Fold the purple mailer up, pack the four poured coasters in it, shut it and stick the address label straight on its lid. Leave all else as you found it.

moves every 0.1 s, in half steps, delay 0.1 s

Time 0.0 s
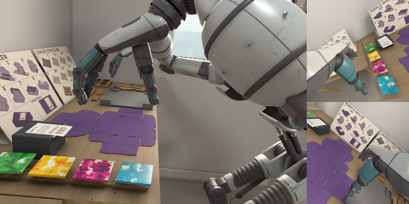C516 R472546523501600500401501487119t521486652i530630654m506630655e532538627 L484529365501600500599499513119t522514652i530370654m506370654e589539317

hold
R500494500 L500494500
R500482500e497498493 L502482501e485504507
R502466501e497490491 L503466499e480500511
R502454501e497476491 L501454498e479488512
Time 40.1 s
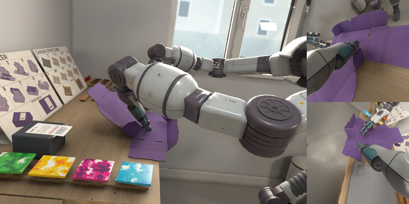C516 R505580554505599516474517405035t573628592i538677619m506690626e608536612 L478588452460592500434471430035t572372592i537323619m506310626e570542375

R407544497502506501500e442508443 Lm508509509
R430542461502504501500 Li500501501m508510510
R460536438503504502500
R492520434 Lm508510510
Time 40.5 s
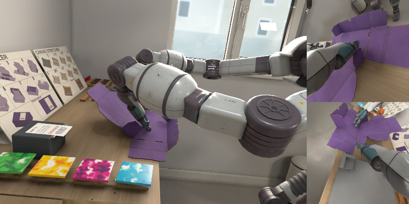C516 R489589551506599516471517406035t573628592i537677619m506690626e597538601 L478588452460592500434472430035t572372592i537322619m506310626e570542375

R519502445
R544484465
R560478476500500500500 Lt499499500
R564476467498506499500i502500500e539492539 Lt500499500
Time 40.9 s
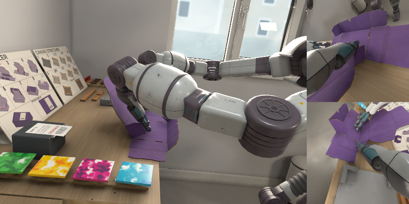C516 R495588542505598517469518407035t573628592i536677620m506690626e597540600 L478588452460592500434472430035t572372592i537322619m506310626e570542375

R563482451498512499500e533492533
R562490441498516499500 Li501502502
R557500435497518498500i502501499 Lt501500500
R533512428497520498500 Lt500501500
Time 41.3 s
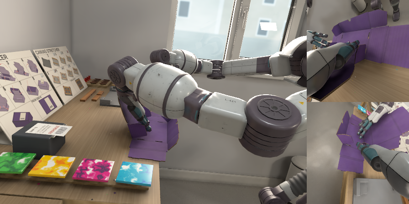C516 R511584530507598516458518411034t573628592i538677620m504687629e606539609 L478588452460592500434471430035t573372592i538323619m506311626e570541375

R509524426498520499500i499500500m503502498 Lt501500500
R493530444498518499500i499500500m502502497 Lt498499500i500501501m508509509
R488528468498514499500m501500499
R491518489m500501498 Lt498499500
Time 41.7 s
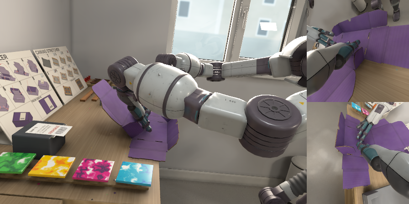C516 R512588517509599514446517418035t573628592i538677619m508689626e603543605 L478588452460592500435471430036t574372592i538322619m506310625e570542375

R497502501501500498500m499501498 Lt501500500
R511472512505490496500e497476508
R518450520508482496500m499500500
R510452517509474497500m499501499 Lt498499500
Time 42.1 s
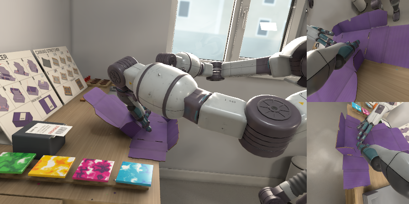C516 R514583519509598518451520415035t573628592i538677619m507690625e603539606 L478588452460592500434472430036t575373592i538323619m506310626e570542375

R494468505509468497500m499500501 L497518498i500502503
R480482491510464500500 L499494502e496478492
R473490483509468501500 L502468504t501500500
R482496488506482502500m500499501 L502456501i500500501
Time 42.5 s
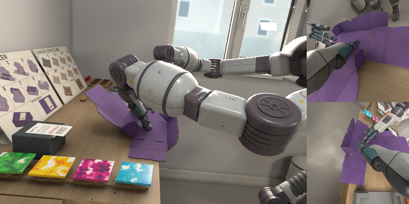C516 R512578519504597525471525408035t573628592i538677619m506690625e599537603 L479586452459591497435469431033t574372592i538324621m510314629e569540375

R495498494502494501500 L508456496491498506500t498500500i500499498m503505504
R502498501 L526460484496484499500i500499498m494494494
R503500495498502499500 L542466471496470495500m492491491
R511508464499510494500 L552472460498464492500i500499499m493492492
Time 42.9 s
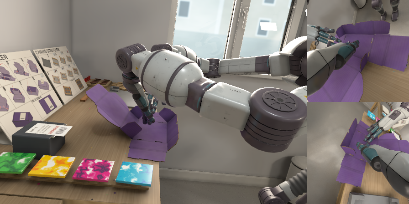C516 R511578518503597526475526407035t573628592i538677619m506689626e596537600 L484576449459590488443464426033t572372591i538323620m509314630e571536369

R515516435500516490500 L557476456501464491500
R515528435501514488500 L562482455502464489500e535500432
R511538452500512493500 L566484453502464489500
R507546476 L572486455502462489500
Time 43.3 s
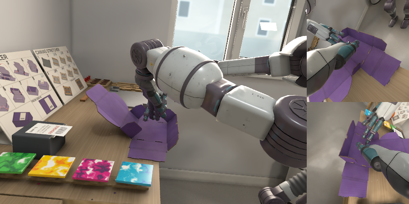C516 R514582507512596525468528409035t573628592i538677619m506689626e592539596 L495572440468592479461467414035t572372591i538323619m506311626e576536358

R505550493498502499500e504516498 L577492456502462489500
R500548500 L582494452504464491500
R500542500 L577496451504468491500
R502536501 L549502468503480492500
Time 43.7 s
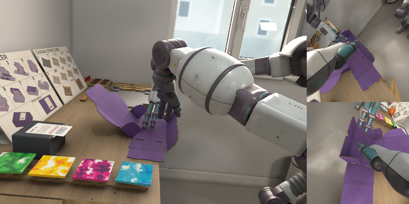C516 R515591505511597522466524409037t573628592i538677619m506693621e594543595 L515570429481594474486471405035t572372591i538323619m506311626e589538339

hold
hold
Rm500495507
Rm499494508
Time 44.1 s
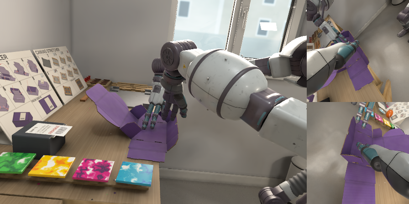C516 R514592505510598519465521409037t573628592i538677619m507694619e595545596 L517570428483595474489472405035t572372591i538323619m506311626e591538337

Rm498493509
Rm499490511 L498500496
Rm499490512 L498502496
Rm499490512
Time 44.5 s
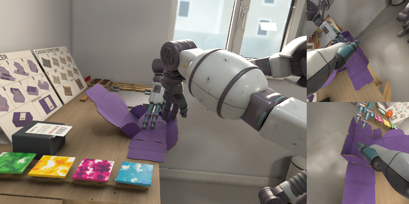C516 R514592505510598519465521409037t573628592i538677619m507693621e595545596 L517570427483595474489472405035t572372591i538323619m506311626e591538337

Rm499490512
Rm499490512
Rm499488513
Rm499487513 L520502485502490497500
Rm499487513 L558500462505476493500e550494445
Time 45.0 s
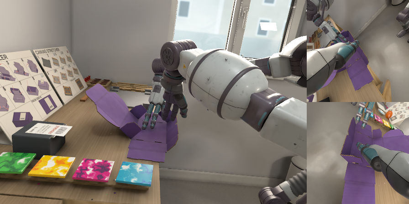C516 R514592504509598518465520408036t573628592i538677619m506692623e595545596 L518570427484595474489472405035t572372591i538323619m506311626e591538337

L581500446505466493500
L586500445506464492500
Rm499488513 L581508449507464490500
L572514452507464490500
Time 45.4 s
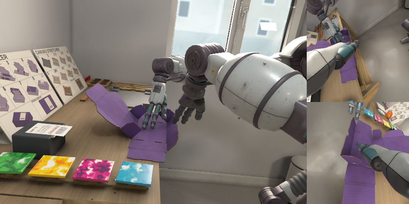C516 R514592504509598518465521408036t573628592i538677619m505691623e595545596 L536570416495597475512475404035t572372591i538323619m506311626e605537324

Rm500487514 L565528455505464489500
L560544459504464491500
Rm499485515 L538564473505468493500e564498464
Rm499485516 L510576492502478497500e532510486
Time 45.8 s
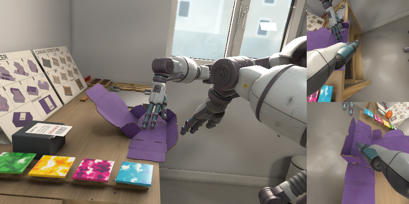C516 R514592504509598518465520408036t573628592i538677619m506691623e595545596 L551579407508597479538478410035t572372591i538323619m506311626e626536310

Rm500485516 L492564504501488498500e507516500
Rm501485516 L491532506
Rm500484516
hold
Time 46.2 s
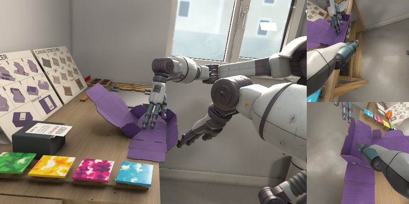C516 R514592504509598518465520408036t573628592i538677619m507691624e595545596 L550587408510597480543478412035t572372591i538323619m506311626e626538310

L498500499
R502520504m500483516
hold
Rm500484516 L495502504
hold
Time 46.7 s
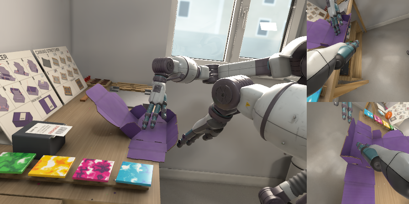C516 R514591504509598518465520408035t573628592i538677619m506690625e595545596 L550587407509597480543478412035t572372591i538323619m506311626e626538310

Rm501484516
hold
Rm501483516
L491498499
L467488495500504500500
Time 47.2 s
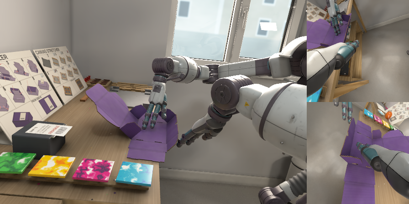C516 R514591504509598518465520408035t573628592i538677619m506690625e595545596 L549587408509597480543478412035t572372591i538323619m506311626e626538310

L440480488500510500500
Rm501483516 L424480491498514499500
L416486498498518499500
L415492514500524500500m499499499
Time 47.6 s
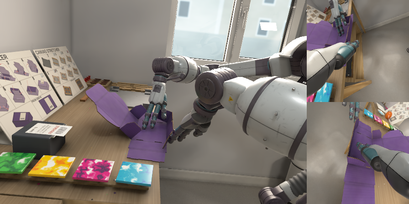C516 R514591504509598518465520408035t573628592i538677619m506690626e595545596 L537583406508597479535477409035t572372591i538323619m507311627e620539314

L417496528500528500500e425508555
L424500543500526500500
L433504548499524502500m498498498
L448512554499522502500m498498497
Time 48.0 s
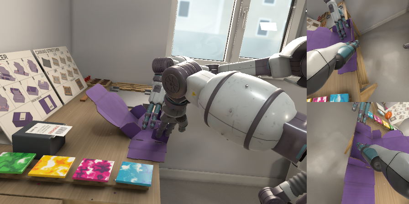C516 R514591504509598518465520408035t573628592i538677619m506689626e595545596 L519582413504598478514478403034t572372591i538324621m506310626e601542329

L467518558499518502500m500500499
L494522551499514502500i500498498m501501500
L516524540499512502500m501500501
Rm500484516 L523524526499508502500i501499499
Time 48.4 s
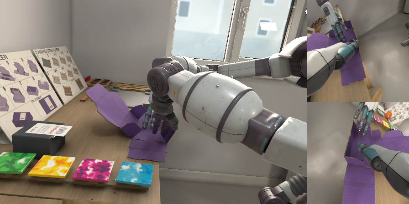C516 R514591504509598518465520408035t573628592i538677619m507689626e595545596 L517586424501597478503478403036t572372591i537322619m506310625e594545336

L518518512500504500500
L508512503t503501500i501499499
Rm501484515 L502500501t500499500
L496464502i502499499e493480500
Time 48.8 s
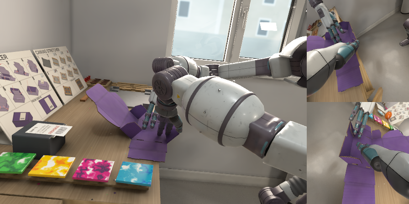C516 R514591504509598518465520408035t573628592i538677619m506689626e595545596 L519588425500598478501478402036t574373591i537322618m506310626e595546336

L493430500500500500500i502499498e486464500
L483420493503496499500
L474438482508490496500t500500501i500502501
L463470465514482490500i499502502
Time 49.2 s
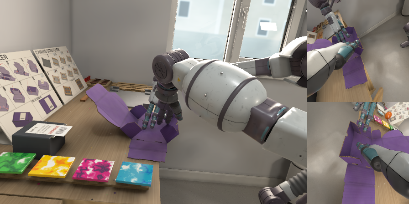C516 R514591504509598518465520408035t573628592i538677619m506690626e595545596 L517574424501598480503480402036t573372591i538321617m506310626e593541336

L459498450519476486500t499500500
L461514447519472484500
R501516506 L464514451517470485500
R499492502m500485514 L466516457517470485500
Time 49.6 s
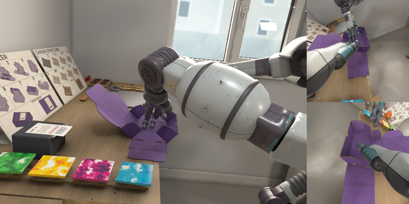C516 R514591504509598518465520408035t573628592i538677619m506689626e595545596 L510573415513599494520492402035t572372592i537323619m506310626e595541334

R496468499 L468514461519472484500
R496460499 L473514469520472485500e514510490
R501458503m500490508 L480512476520472485500
R515444513500496500500m500508493 L489512488517472485500
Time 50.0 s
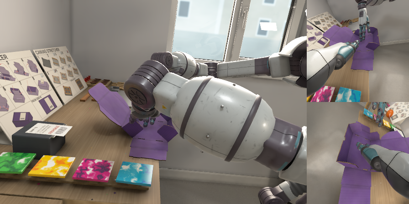C516 R514584504512597523466526410027t573628592i538677619m507673641e592541594 L504576408526595515542503410035t573372592i537323619m506310626e599545331

R527430524492494504500m500512490e522472535 L494510498517472485500
R540436527485494507500m500512489e541480550 L499510504519472484500
R549454517479492510500m500508492e553496554 L503508507519472484500
R555484501472492510500 L504512508518472481500
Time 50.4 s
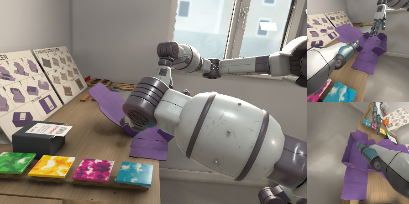C516 R521571508505599513470514406034t573628592i538677619m507687629e600537604 L504577409532589534561508421035t573372592i537323619m506310626e603548329

R558508486469494510500m500503497 L505508511518472481500
R557524474467494509500 L505508513520474482500
R555528465467494509500 L505506513520474482500
R550532459467496509500 L503506514518472481500
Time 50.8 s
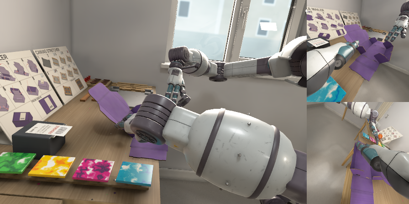C516 R533574502497600491474490404035t573628592i538677619m507690626e613545612 L505578412535578552577508436035t573372592i537323619m506310626e609553327

R545534456464496509500 L500504517518472481500
R540542452464498509500e555544516 L498506520519472484500
R537550450464500509500 L491508520519472484500
R533562445465500508500 L474514521517474483500e502514504
